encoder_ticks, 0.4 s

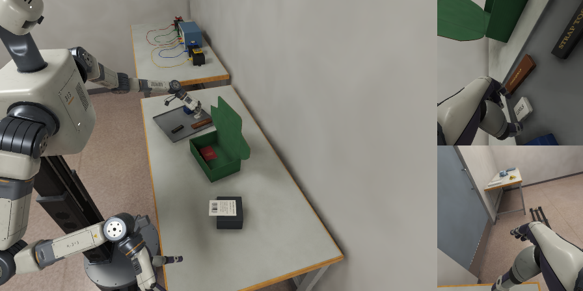R joints -24 34 13 125 -14 -71 127, 439 -495 1045, 77 -7 -64, -9 -100 0, 96, tips 15 -12 123, 21 106 124, 4 106 125, -13 107 122, -28 104 102. L joints 10 45 -4 51 96 -45 -117, 527 573 845, 42 30 -86, -59 81 0, 34, tips 15 -13 125, 15 -81 126, 7 -43 74, -9 -40 66, -21 -39 60. Torso joints 872. Base. Camera 529 -755 1807, 7 72 -69, 99 -10 0
1777,2440,2193,3468,1886,1237,3489,96,15,-12,123,21,106,124,4,106,125,-13,107,122,-28,104,102,2167,2562,2000,2630,3141,1541,713,34,15,-13,125,15,-81,126,7,-43,74,-9,-40,66,-21,-39,60,872,0,0,2048

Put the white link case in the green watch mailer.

1777,2439,2193,3468,1886,1238,3489,96,15,-12,123,21,106,124,4,106,125,-13,107,122,-28,104,102,2218,2528,2003,2532,3149,1528,632,33,15,-13,125,15,-80,126,7,-44,74,-10,-40,66,-22,-39,60,872,0,0,2048
